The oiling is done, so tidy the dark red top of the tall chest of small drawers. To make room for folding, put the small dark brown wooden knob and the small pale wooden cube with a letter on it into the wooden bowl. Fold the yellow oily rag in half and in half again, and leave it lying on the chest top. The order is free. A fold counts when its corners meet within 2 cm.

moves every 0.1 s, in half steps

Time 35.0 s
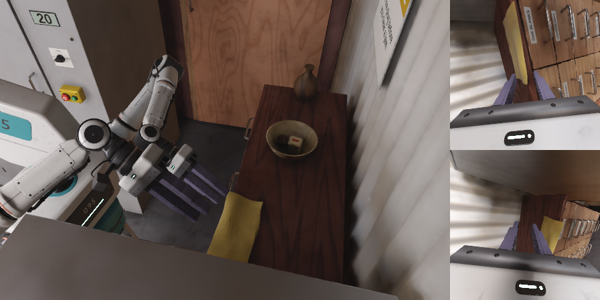C548 R485657349576557470444582514036e379644325 L495707392579547460457588519048e449670495

R477370484500494482500e483496489 L526520494498494478460
R480370476498494478500e485498487 L522506494495498484460
R483372461498494474500e483500483 L512500497495500492500
R484376453498492472500e479498484 L504500500498500496461
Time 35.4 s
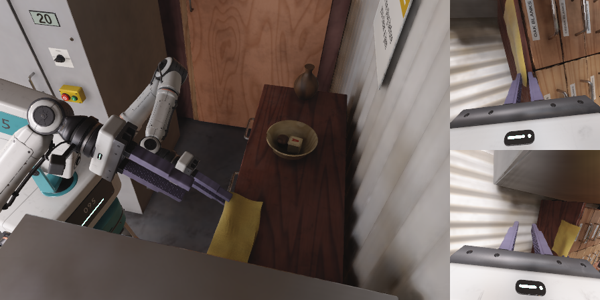C548 R480629342586543474458590511036e376644322 L499709391584537460466593516007e452670492

R486388457498492474500e481498488
R491406463498494478500e487498491 L500502500
R496436472497496484500
R498462482497498490500
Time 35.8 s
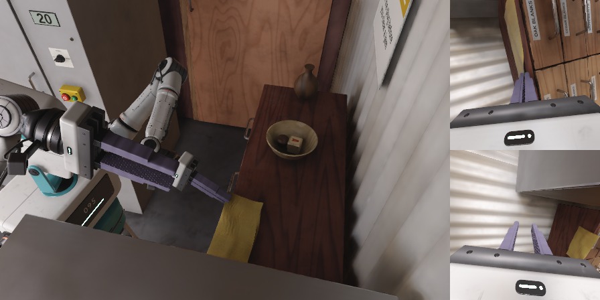C548 R478611335592530477470595507036e373644320 L499709391584537460467593516002e452670492

R499482492
hold
hold
hold
hold
